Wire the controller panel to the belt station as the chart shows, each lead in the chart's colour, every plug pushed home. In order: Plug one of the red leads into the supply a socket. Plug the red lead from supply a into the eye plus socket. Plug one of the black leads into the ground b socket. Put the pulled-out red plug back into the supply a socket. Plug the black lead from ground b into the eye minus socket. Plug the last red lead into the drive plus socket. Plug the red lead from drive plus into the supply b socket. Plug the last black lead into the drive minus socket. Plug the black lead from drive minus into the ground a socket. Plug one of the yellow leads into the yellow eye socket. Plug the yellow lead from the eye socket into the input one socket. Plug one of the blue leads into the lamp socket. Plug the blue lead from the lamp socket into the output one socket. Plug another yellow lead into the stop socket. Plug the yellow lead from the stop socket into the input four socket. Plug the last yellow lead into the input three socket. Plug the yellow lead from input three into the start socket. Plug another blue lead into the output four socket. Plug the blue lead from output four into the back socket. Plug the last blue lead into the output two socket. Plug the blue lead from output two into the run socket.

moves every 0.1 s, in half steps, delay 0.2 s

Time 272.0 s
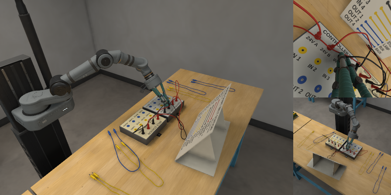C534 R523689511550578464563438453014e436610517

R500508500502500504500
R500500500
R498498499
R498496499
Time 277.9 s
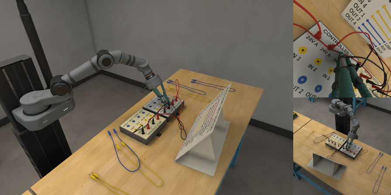C534 R523689511548580465564440452022e436610516

R499498504
R495488504
R491474506
R486460510
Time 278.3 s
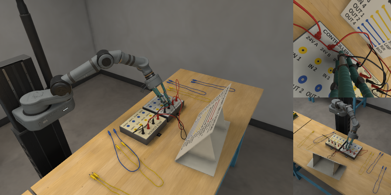C534 R523688511548580465564440452024e435609517

R479446510498500503500
R475434505498500506500
R469424499500500512500
R462414492501502517500
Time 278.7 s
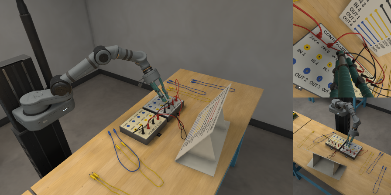C534 R519678513547581465565441452024e433604517

R455420481500502522500
R449438464499502523500
R443462441500502522500
R440484420502504523500
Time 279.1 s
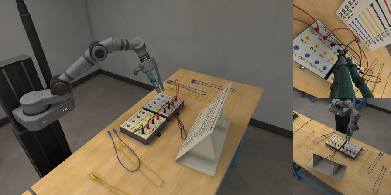C534 R509660510535587465573451452024e429596514

R437496409502504523500
R436500408503504521500
R435500410503504521500e476464446
R435500410503504521500e479472448
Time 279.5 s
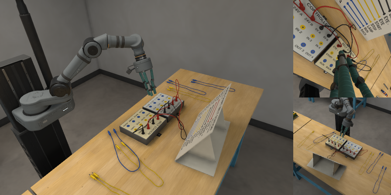C534 R498657494523591466578462450024e425588505

R435500410506504520500e481476445
R436500408507506519500
R434500407507506519500
R435500410508504517500
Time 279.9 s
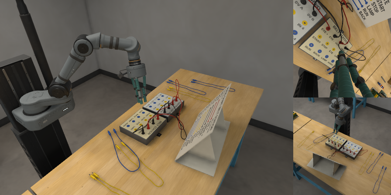C534 R484657475509595469581475447024e419580493

R436502411509504515500
R439502410509506515500
R444510411511506517500
R451524411512504515500
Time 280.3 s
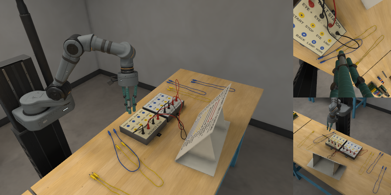C534 R468657453496597476581489443024e413576476

R460538412514504512500
R465550411515504510500
R468554410517504511500
R470556411517504511500
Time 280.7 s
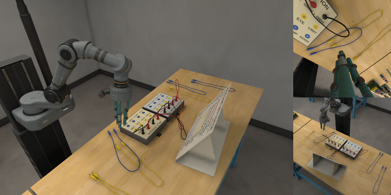C534 R458665434486598487580503440024e414578461

R470556411516504508500
R469556413517502506500
R469554413517502506500
R470554411517502506500
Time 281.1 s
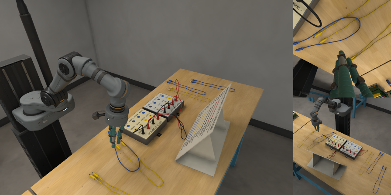C534 R451677414479598501578518439024e418587441

R470554411518502505500
R470554414518500505500
R475546429516500505500
R482532450511500502500
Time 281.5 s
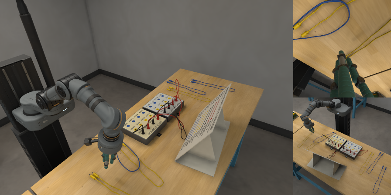C534 R444689395474595516576530442024e419604419

R492518471504500501500
R498506489
R501502498500500500500
hold
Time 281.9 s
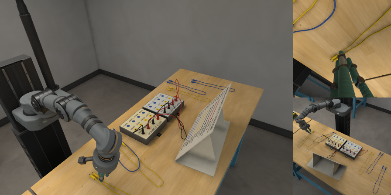C534 R442694388472594521575535444024e419616411

hold
hold
R495508511504500505500
R489518521508500513500
R485526523511500517500
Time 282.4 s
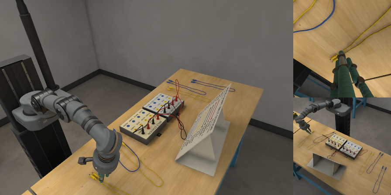C534 R442694388472594521575535444024e419616410

R485528523510500514500
R489528517506500509500
R496522507
R496516499
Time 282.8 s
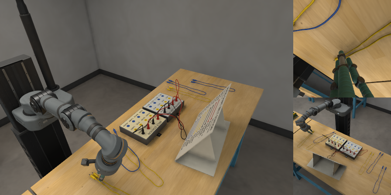C534 R439699393463588528571547447024e421629409

R492510495
R489504491
R486502488
R484502487
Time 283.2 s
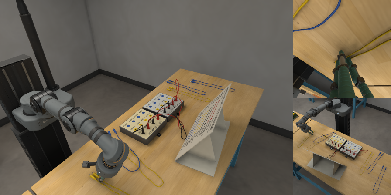C534 R438702393462588528570547447024e421629409

R488502490
hold
hold
R498500499
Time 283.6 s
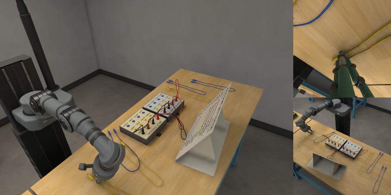C534 R435702391462588528570547447023e419627408

hold
R500500500
hold
hold
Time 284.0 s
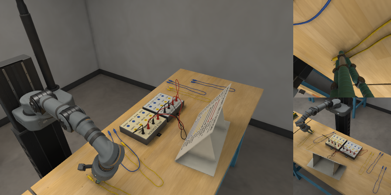C534 R435702390462588528570547447023e419627408

R499502504
R499502509500502500500
R498502511
R495502511502504501500
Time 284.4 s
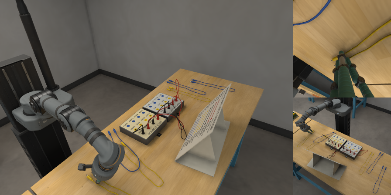C534 R435702391462588528570547447023e419626408

R491504513
R488504514
R487502516
R485504516
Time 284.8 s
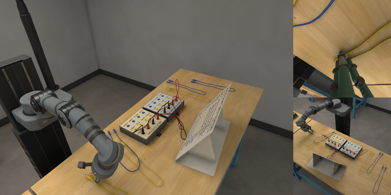C534 R434702393462588529569547446024e419622409

R487506513
R490508508
R494508506
hold
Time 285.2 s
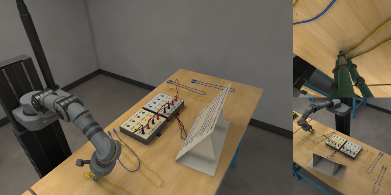C534 R432702395462588529569547446024e418615411

hold
R497508505502500501476
hold
hold
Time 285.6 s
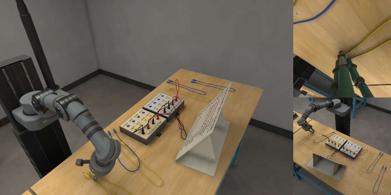C534 R431702396462588528569547446024e418615411

hold
hold
hold
hold
